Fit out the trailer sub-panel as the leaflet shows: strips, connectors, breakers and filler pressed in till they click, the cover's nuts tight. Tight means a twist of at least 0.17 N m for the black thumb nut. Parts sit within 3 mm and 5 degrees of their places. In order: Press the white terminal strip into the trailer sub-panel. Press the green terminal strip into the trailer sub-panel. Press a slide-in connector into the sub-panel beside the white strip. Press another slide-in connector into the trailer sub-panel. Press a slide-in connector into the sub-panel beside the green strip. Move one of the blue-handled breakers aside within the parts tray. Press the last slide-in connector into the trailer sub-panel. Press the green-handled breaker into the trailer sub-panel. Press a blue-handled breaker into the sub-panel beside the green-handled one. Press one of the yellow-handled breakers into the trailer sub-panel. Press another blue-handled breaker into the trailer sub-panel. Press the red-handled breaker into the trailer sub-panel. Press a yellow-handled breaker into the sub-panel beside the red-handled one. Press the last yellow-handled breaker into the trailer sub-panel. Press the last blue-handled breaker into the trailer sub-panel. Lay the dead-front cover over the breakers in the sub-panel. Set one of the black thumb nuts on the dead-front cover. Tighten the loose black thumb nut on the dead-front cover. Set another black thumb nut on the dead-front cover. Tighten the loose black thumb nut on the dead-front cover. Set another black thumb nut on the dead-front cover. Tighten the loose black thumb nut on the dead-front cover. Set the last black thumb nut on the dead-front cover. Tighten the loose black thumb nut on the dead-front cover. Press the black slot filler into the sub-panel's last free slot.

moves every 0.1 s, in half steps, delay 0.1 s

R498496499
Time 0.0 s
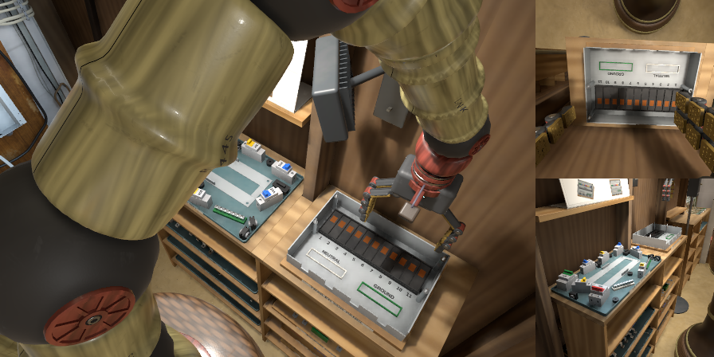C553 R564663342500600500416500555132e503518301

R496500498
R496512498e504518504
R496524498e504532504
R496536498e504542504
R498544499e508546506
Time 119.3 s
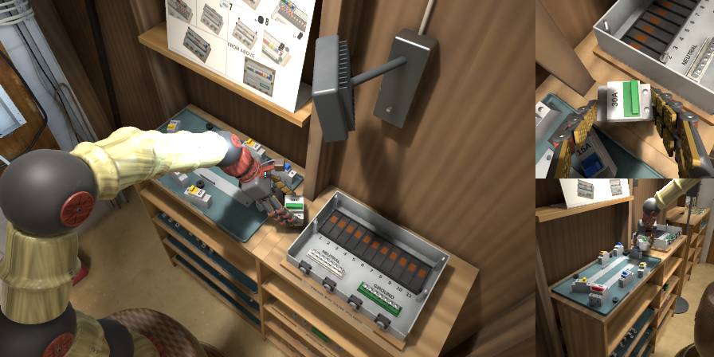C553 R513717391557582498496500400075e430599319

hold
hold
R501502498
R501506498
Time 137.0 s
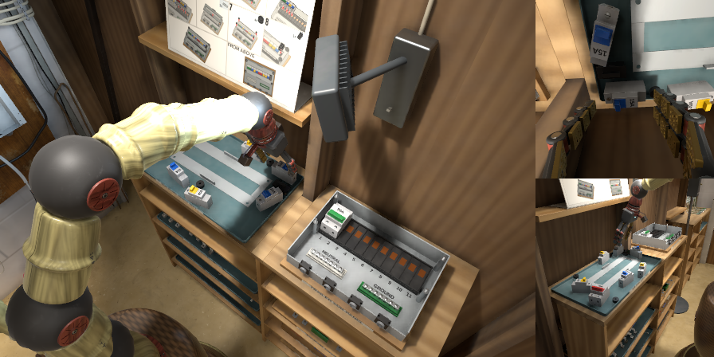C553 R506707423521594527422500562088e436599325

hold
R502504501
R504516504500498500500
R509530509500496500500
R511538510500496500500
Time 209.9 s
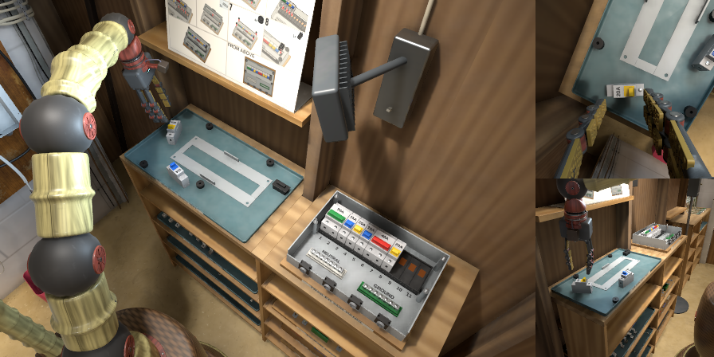C553 R417699470517598505483508402055e411613362

hold
R503510499
R505524498
R507538499
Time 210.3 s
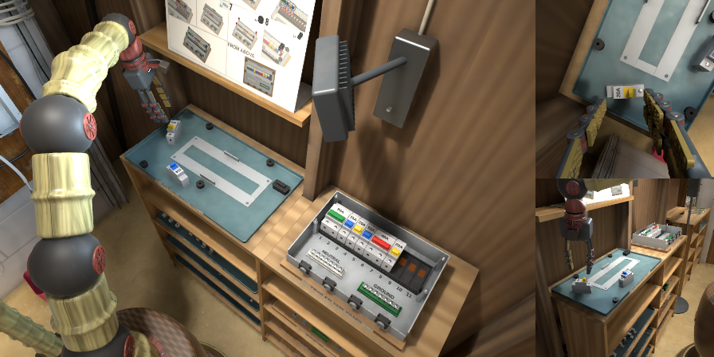C553 R418700471517598506483509402055e411614362

R507542499
R507542499
R507536499
R505526498
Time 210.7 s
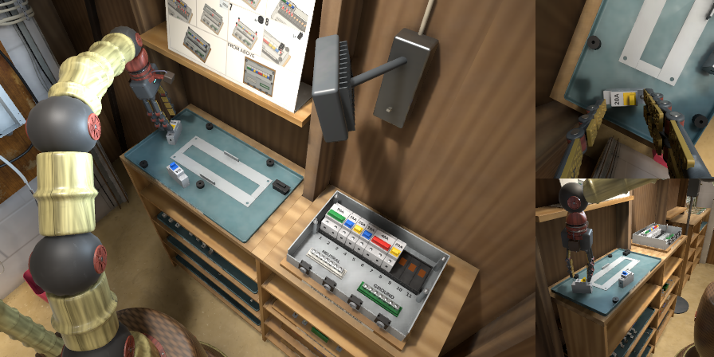C553 R419710471517598505483508402055e412616365

R504516497
hold
hold
R501496498
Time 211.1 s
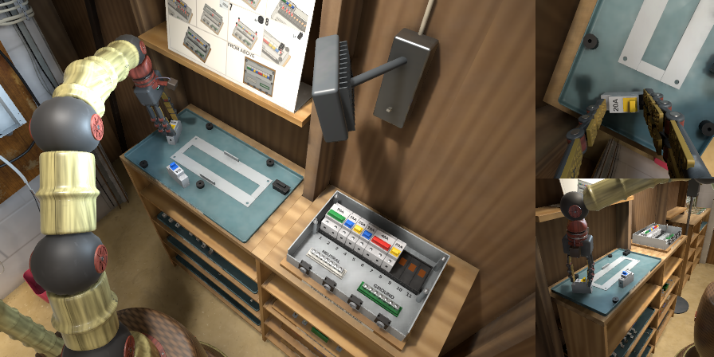C553 R420714471517598505483508402056e412617365

hold
R501498498500500500478
hold
hold
hold
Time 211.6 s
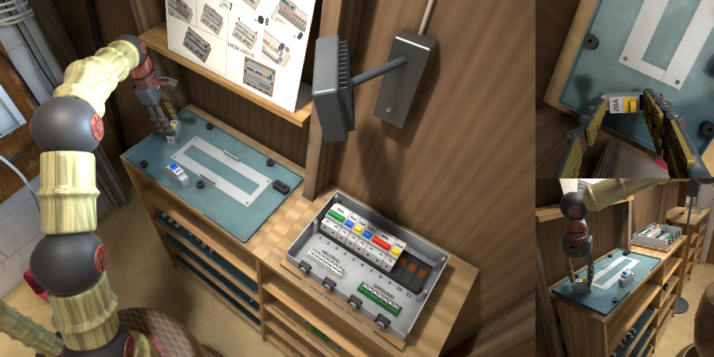C553 R420714471517598505483508402056e412617366

hold
hold
hold
hold
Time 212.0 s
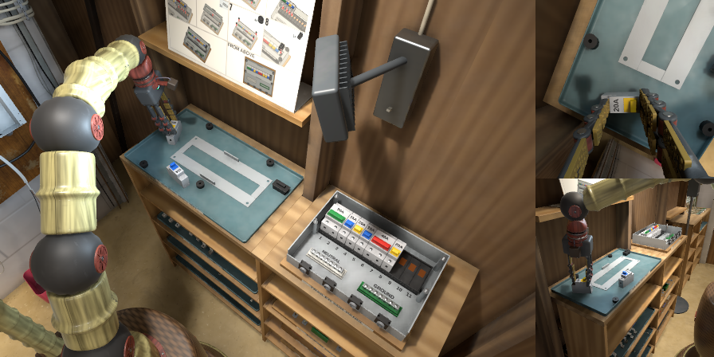C553 R420714471517598505483508402044e412617366

hold
hold
R500494496
R502482492
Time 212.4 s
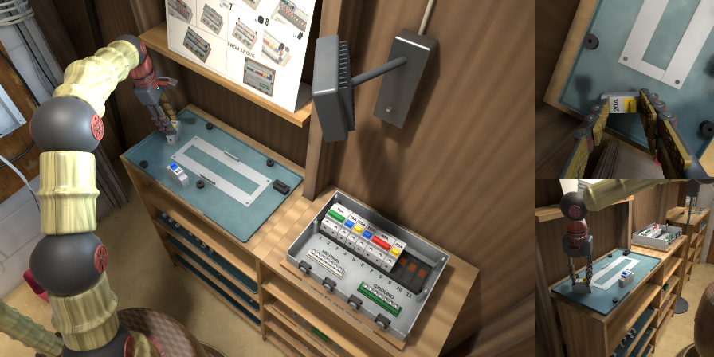C553 R420714471517598505483508402044e412617365

R505468485
R521462468503502499500
R538466452503506499500
R558472435504508497500
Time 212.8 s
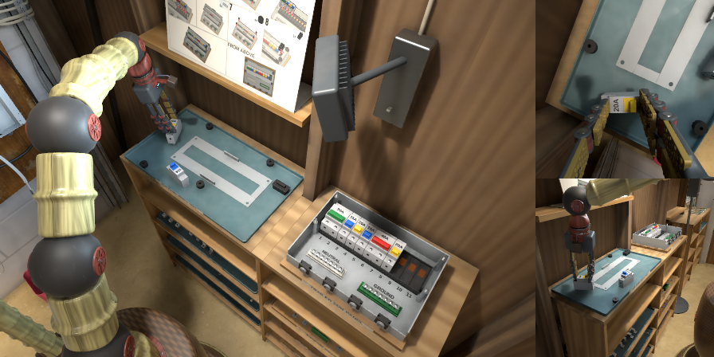C553 R422710468517598506482509402044e413614361

R568476427504508497500
R571476422504508497500
R572478420504510496500
R572480420503510495500
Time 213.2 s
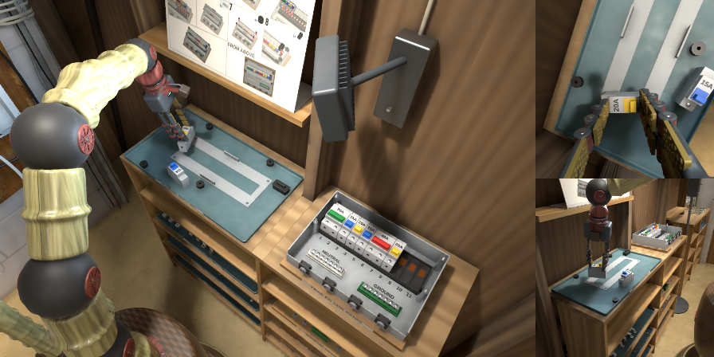C553 R437704451519598509476514404044e419603342

R571480422503510495500
R573482423504508497500
R574482421504508497500
R574480421504510496500
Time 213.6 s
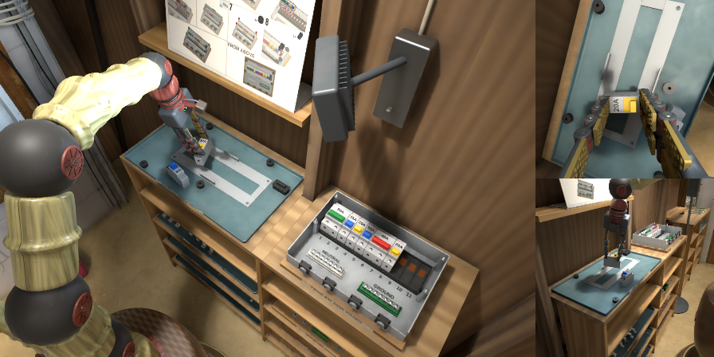C553 R453701434522597511470518406044e421597327

R574480421503510495500
R575482423503508495500
R575484423503508495500
R575482423504508496500
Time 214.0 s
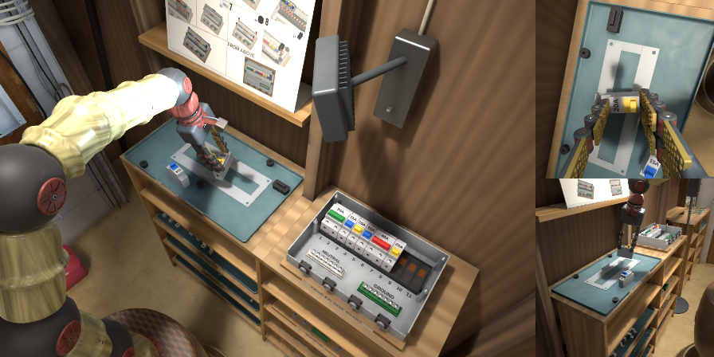C553 R467698420525596513465521409044e422595316

R577480423504508497500
R577482423502508496500
R576484424503508495500
R578482425503508495500
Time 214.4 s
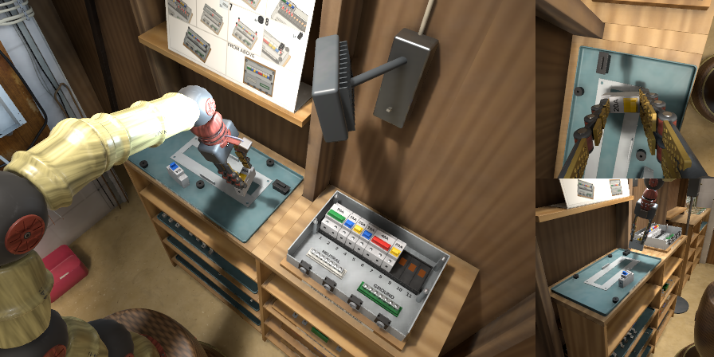C553 R483695403527595514460525412044e420593305

R578482425504508497500
R578484425502508496500
R580482426503508495500
R582482427502508496500
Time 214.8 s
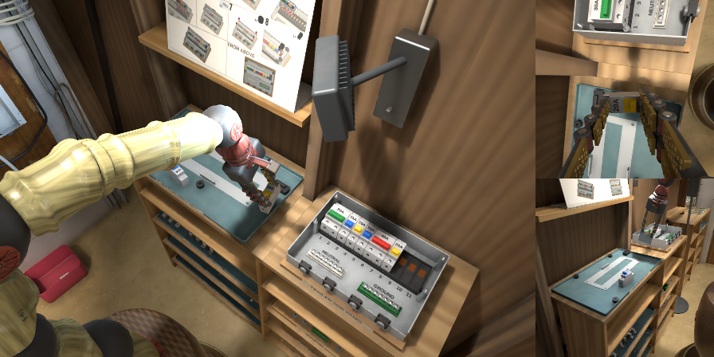C553 R500693387530594516456528415044e418593298

R581484429501508498500
R584484431499508497500
R584484431500508496500
R585486433499508497500
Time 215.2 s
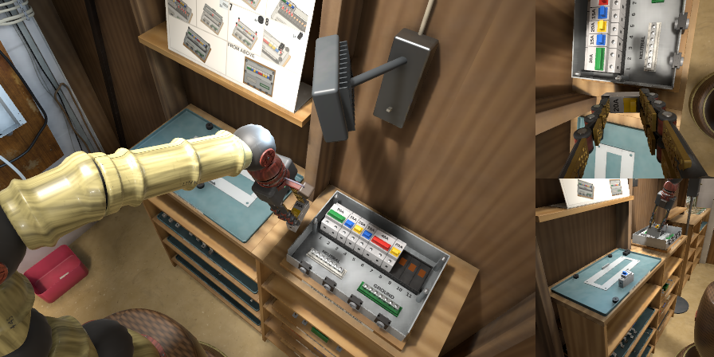C553 R517690372532593516452530418044e418592297

R587486434498508499500
R590486438498508499500
R591488440496508498500
R591490443496508500500
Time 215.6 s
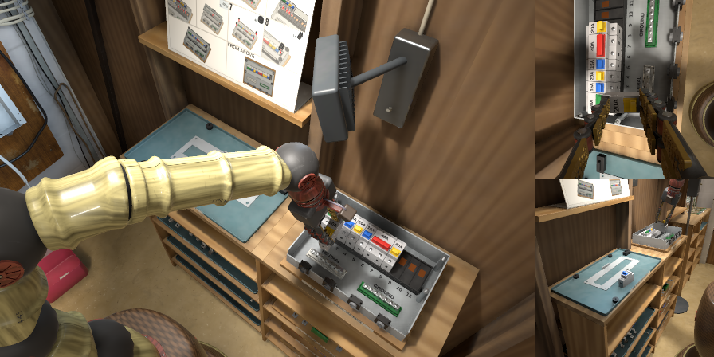C553 R536688358533593514447530421044e425593300

R595490449492508503500
R599496456491506504500
R599502463488506505500
R599510474487506507500
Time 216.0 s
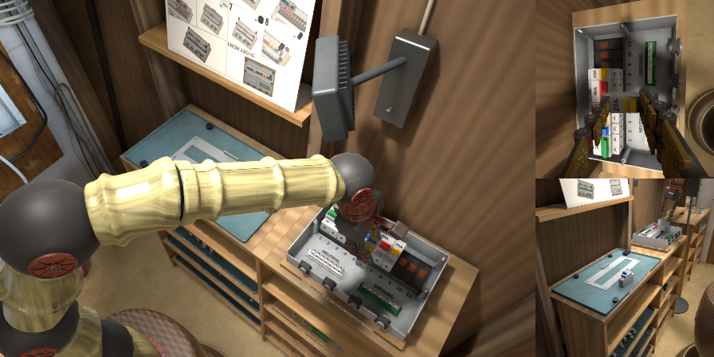C553 R559687345530595507442524422044e446596306

R595520490486504511500
R577534512484502514500
R553542529486500515500
R529540535489500512500
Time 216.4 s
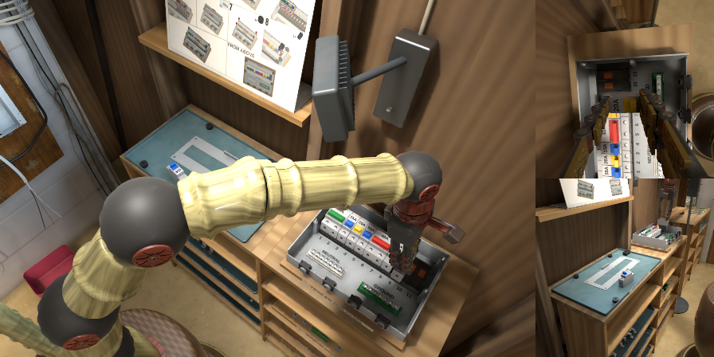C553 R576692344520598497439511422044e464603312

R513534531493500510500
R505526521
R501520512499500502500
R498510504499500502500
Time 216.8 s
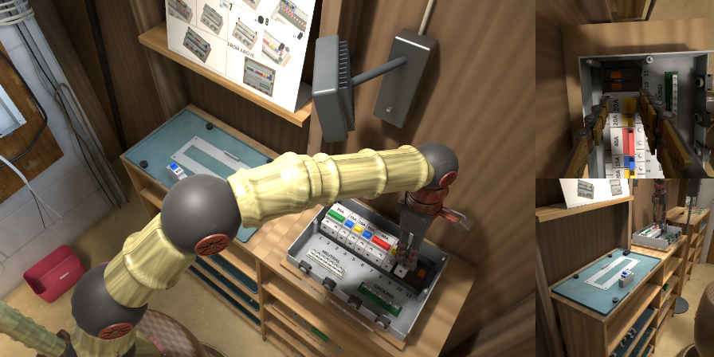C553 R581701350513599491438501421044e476611319

hold
hold
hold
hold
hold
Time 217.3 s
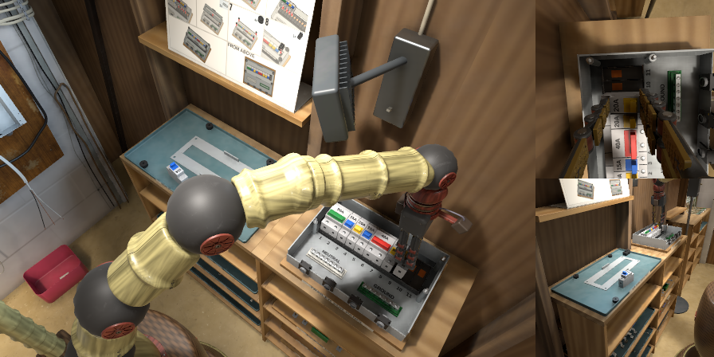C553 R581702351512599491438500421044e477612319

R496496500
R495496502
hold
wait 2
R496496498504500497500
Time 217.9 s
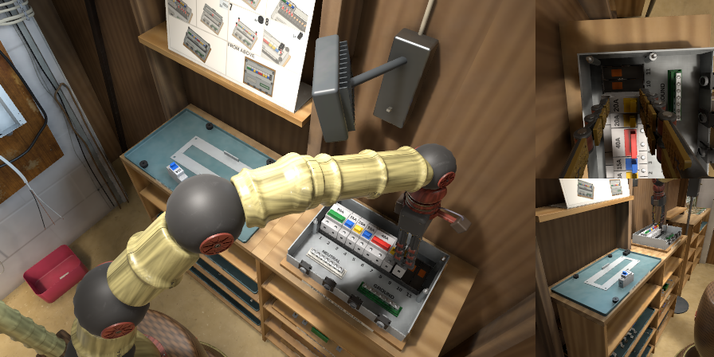C553 R581702351512599491438500421044e477612319

R494496499507500495500
R492496498511500492500
R492498498513500491500
R492500498513500491500
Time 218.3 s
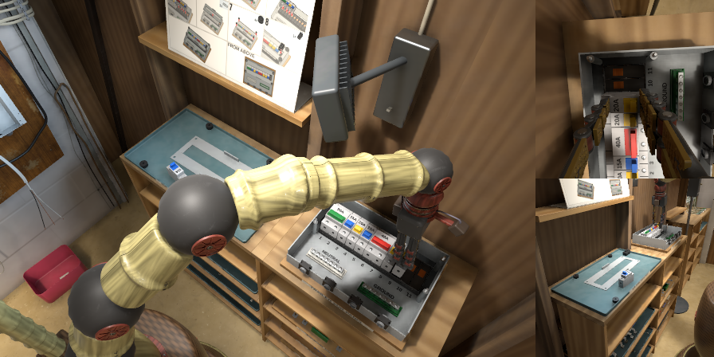C553 R580703351516599496438507422044e472609316

R492500498512500490500
R494498499509500491500
R494498499507500495500
R497502501
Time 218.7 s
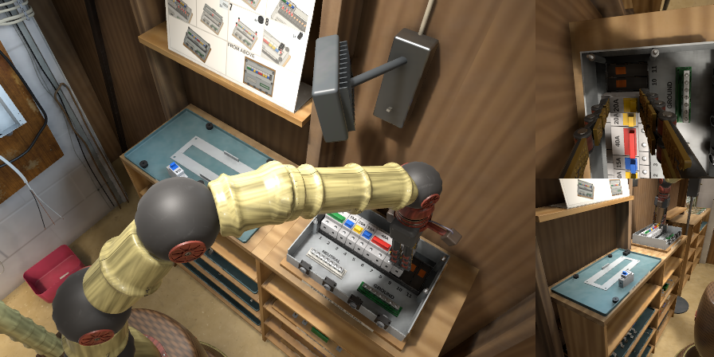C553 R580703351522597504439517423044e469607314

R497506501
R496506500
R495500497496500503500
R496500500492500507500
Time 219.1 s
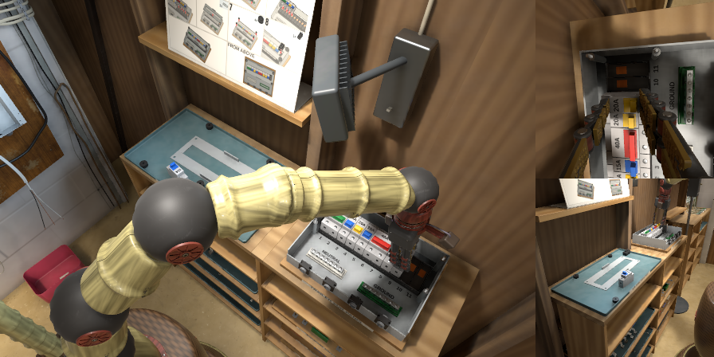C553 R580705351523597504439518423044e469607314

R500504504488500510500
R501508503491500509500
R499510502496500504500
R498512499
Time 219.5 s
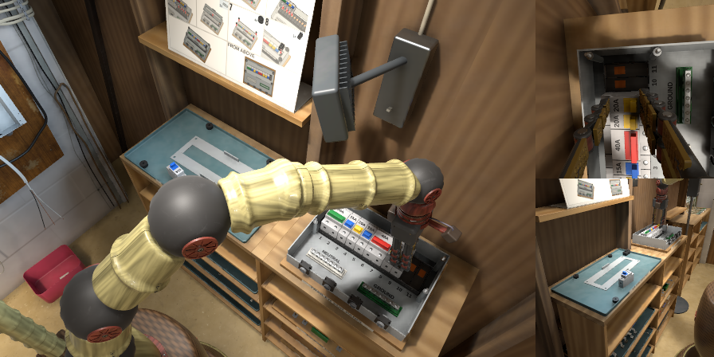C553 R580706352517598498439509422044e473610317

R498518499500500500500
R498526499502500501500
R498532499
hold
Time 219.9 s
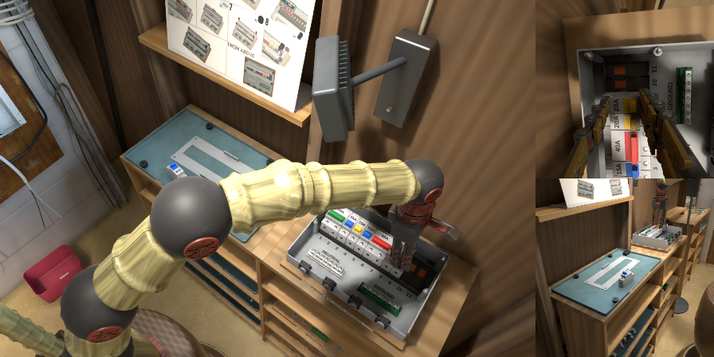C553 R580707352518598498439509421044e474610317

hold
R498520499
R498508499
R496498498
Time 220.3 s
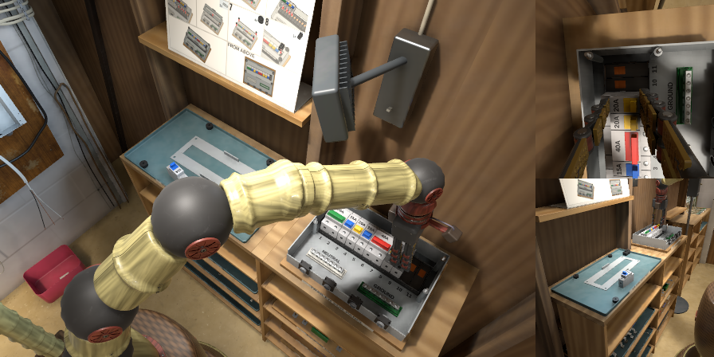C553 R580707352518598498439509421044e474611317

R496488498
R496486498
hold
hold
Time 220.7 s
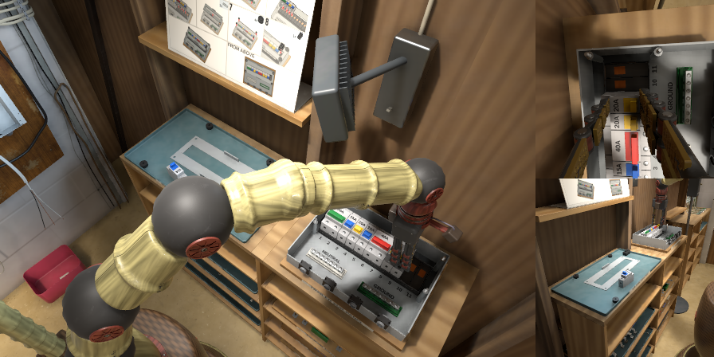C553 R580707352517598498439509421044e473610317

R498486499501500498512
hold
hold
hold
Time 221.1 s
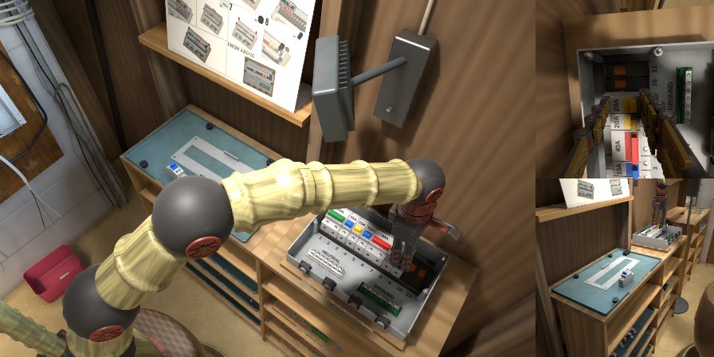C553 R581706352518598498439510421047e473610317

hold
hold
R496494500
R491474500
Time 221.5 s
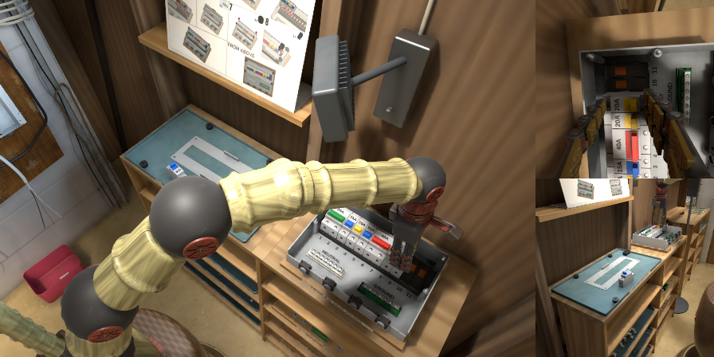C553 R581705352518598498439510421056e473610317

R474462503504504500500
R451466509509512500500
R426478514512518499500
R407492520516524499500
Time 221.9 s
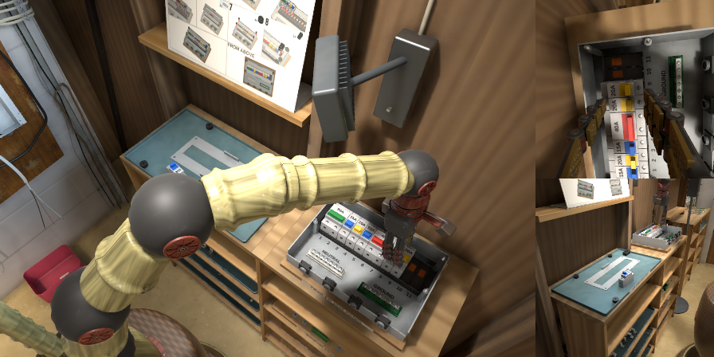C553 R571699354519598502433515427056e463604314

R396502524520528501500
R393504526520530501500
R393506529517530502500
R393506535515530505500
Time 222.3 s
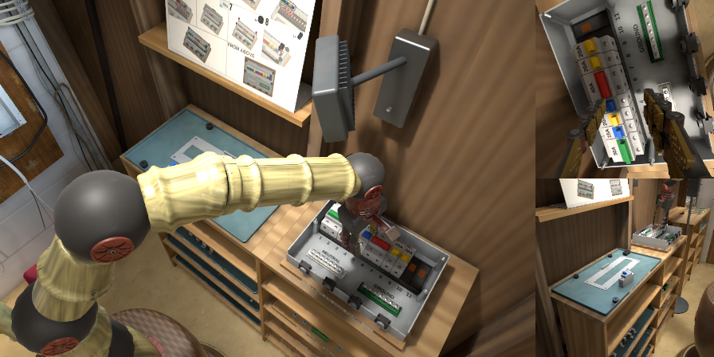C553 R552700359521597511421523444056e449599310

R395506539514530507500
R397504540513532509500
R398500542511532510500
R399496545509530509500
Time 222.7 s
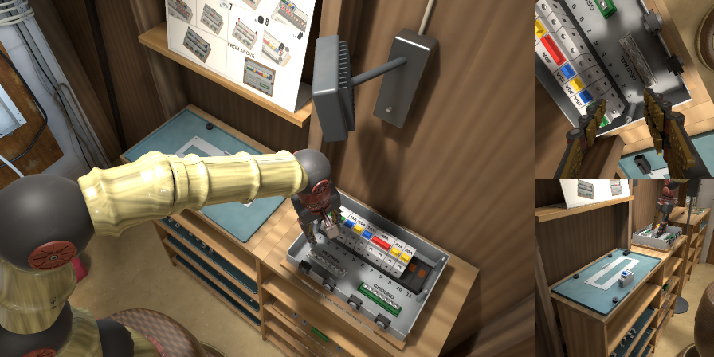C553 R529701367520597516409524467056e434595306

R399496550506530510500
R400494551505530512500
R402492551504530513500
R404490552503530513500
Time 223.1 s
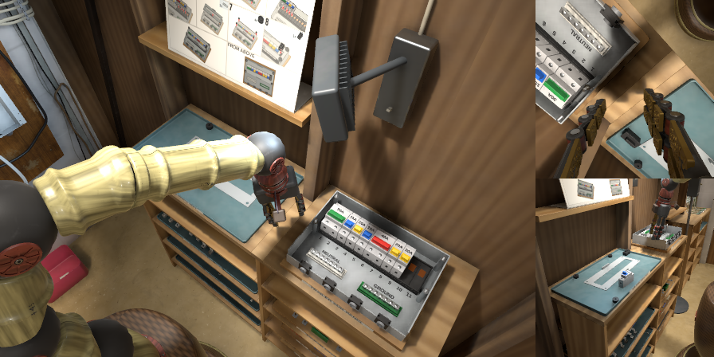C553 R508701379518597515402519490056e425594303

R405490555501530512500
R404490557501530512500
R405490555501530512500
R407488556501530512500
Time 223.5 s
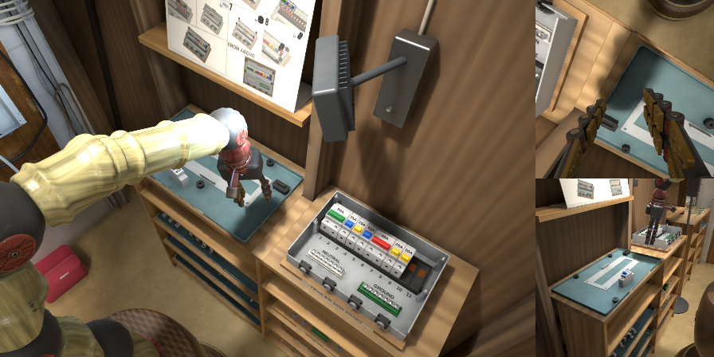C553 R487700391514598512402513513056e421593302

R407486556501530512500
R407488556498530513500
R406490558498530513500
R406490558499532511500
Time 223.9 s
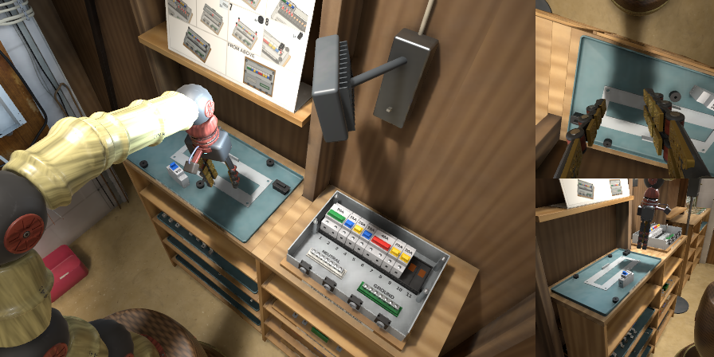C553 R466698403510599508407506535056e421593306

R406490558497532510500
R409490557496530512500
R414492555497528510500
R422494548497526510500
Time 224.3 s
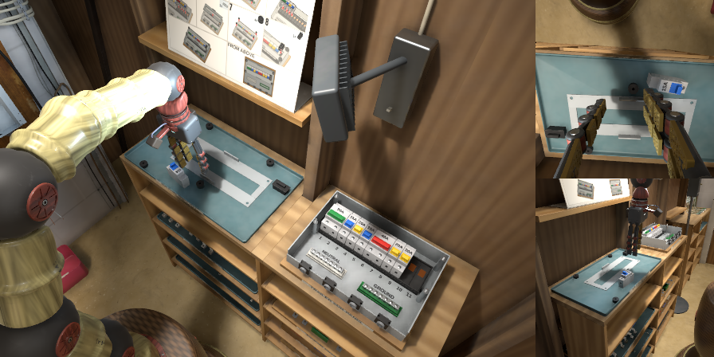C553 R446696416505600504417502556056e420594315

R433496540496522507500
R444500535497518505500
R458506526500512504500
R475512514500508504500
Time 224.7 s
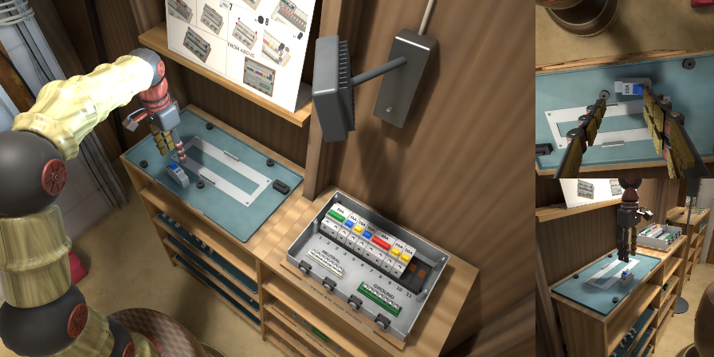C553 R432697425501600500427501569056e419596325

R488510505
hold
hold
hold
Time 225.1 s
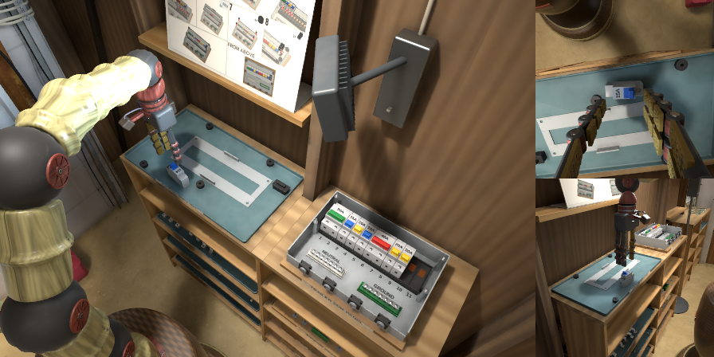C553 R430699426500600500429500570056e419597326

hold
hold
R504496497
hold
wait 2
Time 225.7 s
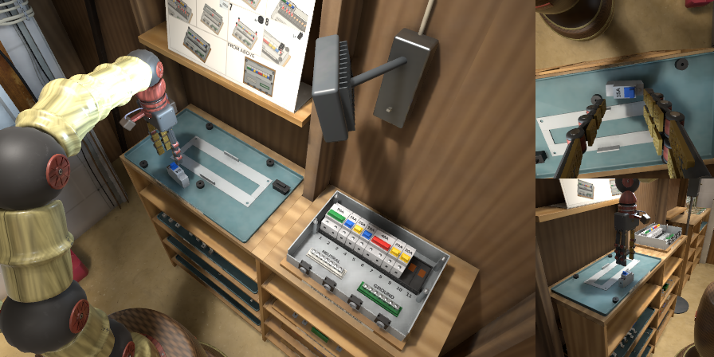C553 R430699426500600500428500570056e419597326

R499512497500502500500
R499526497
R502540496
R502544496
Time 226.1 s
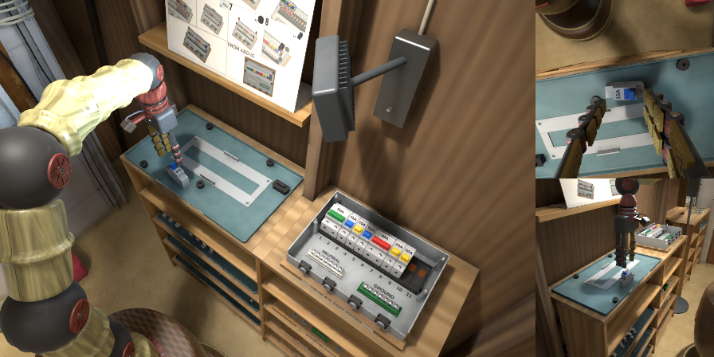C553 R430702426500600500429500571056e419597328

R500544496
R499536497502500501500
R500526496
R502518496
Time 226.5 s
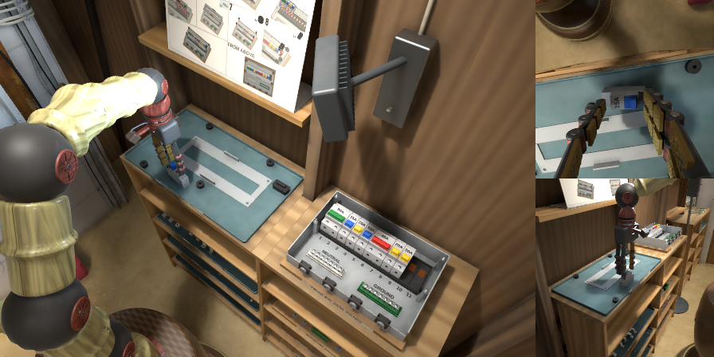C553 R430712426500600500429500571056e419599331

hold
R501500498
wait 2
R499496497500500500478
hold
